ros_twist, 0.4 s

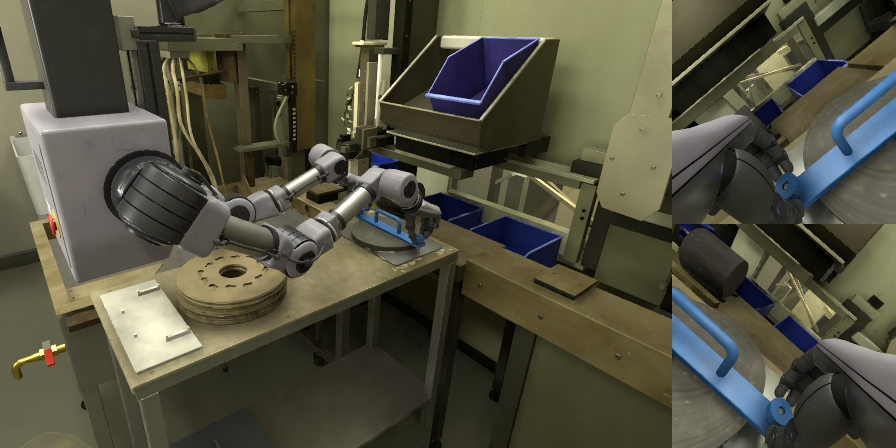R 735 -130 59, 13 0 -99, 99 11 13, 28, tips 14 24 124, 22 68 125, 5 67 124, -12 43 56, -28 40 51. L 736 125 59, 13 -1 -99, -99 8 -13, 29, tips 16 -25 124, 22 -69 125, 5 -69 126, -12 -43 56, -28 -40 51. Base. Camera -131 -846 578, 57 72 -41, 79 -61 2

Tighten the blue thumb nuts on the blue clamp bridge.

right_twist: {linear: {x: -0.001, y: -0.001, z: 0.000}, angular: {x: -0.25, y: -0.01, z: 1.73}}
right_gripper: {position: 0.026}
right_thumb: {thumb_x: 0.003, thumb_y: -0.001, thumb_z: -0.001}
right_index: {index_x: 0.000, index_y: -0.011, index_z: 0.000}
right_middle: {middle_x: 0.000, middle_y: -0.010, middle_z: 0.003}
right_ring: {ring_x: 0.002, ring_y: -0.006, ring_z: 0.025}
right_little: {little_x: 0.001, little_y: -0.006, little_z: 0.021}
left_twist: {linear: {x: 0.002, y: 0.000, z: 0.001}, angular: {x: -0.25, y: 0.00, z: 1.72}}
left_gripper: {position: 0.024}
left_thumb: {thumb_x: -0.004, thumb_y: -0.013, thumb_z: 0.001}
left_index: {index_x: 0.000, index_y: 0.016, index_z: 0.000}
left_middle: {middle_x: 0.000, middle_y: 0.004, middle_z: -0.002}
left_ring: {ring_x: 0.000, ring_y: 0.007, ring_z: 0.027}
left_little: {little_x: 0.002, little_y: 0.008, little_z: 0.023}
cmd_vel: {linear: {x: 0.000, y: 0.000}, angular: {z: 0.000}}
